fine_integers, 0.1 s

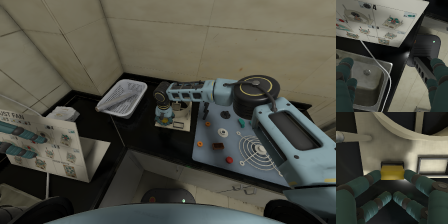R 490 25 55, 0 0 -100, -18 -98 0, 31, tips 19 -22 131, 19 24 131, -19 9 127, -19 -9 127. L 231 393 330, 0 0 -100, 0 -100 0, 112, tips 19 66 131, 19 -66 131, -19 -66 131, -19 66 131. Base. Head 0 52. Camera 128 3 599, 62 0 -78, 1 -100 0
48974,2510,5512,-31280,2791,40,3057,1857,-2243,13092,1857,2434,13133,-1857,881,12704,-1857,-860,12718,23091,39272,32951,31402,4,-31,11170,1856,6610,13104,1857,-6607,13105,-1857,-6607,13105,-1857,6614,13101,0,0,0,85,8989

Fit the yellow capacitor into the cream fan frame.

48972,2503,5448,-31282,2794,36,1539,1857,-1243,12892,1857,734,12633,-1857,781,12704,-1857,-760,12718,23094,39293,32941,31410,7,-16,11170,1856,6610,13104,1857,-6607,13105,-1857,-6607,13105,-1857,6614,13101,-3,4,2,85,8989
